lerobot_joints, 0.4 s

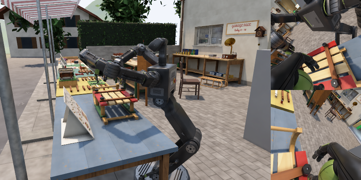R joints 128 0 -116 92 118 -103 162, 409 -39 225, 1 0 -100, 7 -100 0, 41, tips 15 19 124, 24 75 125, 6 75 126, -10 40 66, -22 40 59. L joints 124 58 -106 81 144 -106 -87, 402 305 312, 0 -1 -100, 50 87 -1, 41, tips 15 -19 124, 24 -75 125, 6 -75 125, -10 -41 66, -21 -39 60. Torso joints 412. Base. Camera -390 1444 592, 40 -88 -25, -91 -41 0
{"right_j1.pos": 127.9, "right_j2.pos": 0.1, "right_j3.pos": -116.3, "right_j4.pos": 92.1, "right_j5.pos": 118.2, "right_j6.pos": -103.0, "right_j7.pos": 161.8, "right_grip.pos": 43, "right_thumb_x.pos": 14.8, "right_thumb_y.pos": 18.7, "right_thumb_z.pos": 124.2, "right_index_x.pos": 24.0, "right_index_y.pos": 74.8, "right_index_z.pos": 125.3, "right_middle_x.pos": 6.0, "right_middle_y.pos": 75.1, "right_middle_z.pos": 125.6, "right_ring_x.pos": -9.9, "right_ring_y.pos": 40.1, "right_ring_z.pos": 66.2, "right_little_x.pos": -21.8, "right_little_y.pos": 39.5, "right_little_z.pos": 59.1, "left_j1.pos": 123.5, "left_j2.pos": 58.0, "left_j3.pos": -106.5, "left_j4.pos": 80.9, "left_j5.pos": 144.4, "left_j6.pos": -106.0, "left_j7.pos": -86.9, "left_grip.pos": 43, "left_thumb_x.pos": 14.9, "left_thumb_y.pos": -18.8, "left_thumb_z.pos": 124.3, "left_index_x.pos": 23.6, "left_index_y.pos": -74.8, "left_index_z.pos": 125.4, "left_middle_x.pos": 5.9, "left_middle_y.pos": -75.0, "left_middle_z.pos": 124.9, "left_ring_x.pos": -9.9, "left_ring_y.pos": -40.6, "left_ring_z.pos": 65.6, "left_little_x.pos": -21.4, "left_little_y.pos": -38.6, "left_little_z.pos": 59.8, "t1.pos": 411.9, "forward.pos": 0.0, "left.pos": 0.0, "turn_left.pos": 0.0}

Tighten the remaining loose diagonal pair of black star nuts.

{"right_j1.pos": 127.9, "right_j2.pos": 0.7, "right_j3.pos": -116.4, "right_j4.pos": 92.7, "right_j5.pos": 118.0, "right_j6.pos": -102.8, "right_j7.pos": 161.8, "right_grip.pos": 43, "right_thumb_x.pos": 14.6, "right_thumb_y.pos": 18.7, "right_thumb_z.pos": 124.1, "right_index_x.pos": 24.2, "right_index_y.pos": 75.1, "right_index_z.pos": 125.4, "right_middle_x.pos": 5.9, "right_middle_y.pos": 74.9, "right_middle_z.pos": 125.5, "right_ring_x.pos": -9.8, "right_ring_y.pos": 40.1, "right_ring_z.pos": 65.6, "right_little_x.pos": -21.6, "right_little_y.pos": 39.6, "right_little_z.pos": 59.2, "left_j1.pos": 123.6, "left_j2.pos": 57.7, "left_j3.pos": -106.4, "left_j4.pos": 81.2, "left_j5.pos": 144.5, "left_j6.pos": -105.8, "left_j7.pos": -86.4, "left_grip.pos": 43, "left_thumb_x.pos": 14.8, "left_thumb_y.pos": -18.2, "left_thumb_z.pos": 124.4, "left_index_x.pos": 23.5, "left_index_y.pos": -74.7, "left_index_z.pos": 125.4, "left_middle_x.pos": 5.8, "left_middle_y.pos": -75.0, "left_middle_z.pos": 124.8, "left_ring_x.pos": -9.9, "left_ring_y.pos": -40.6, "left_ring_z.pos": 64.7, "left_little_x.pos": -21.2, "left_little_y.pos": -38.6, "left_little_z.pos": 59.9, "t1.pos": 411.9, "forward.pos": 1.7, "left.pos": -20.2, "turn_left.pos": 2.8}
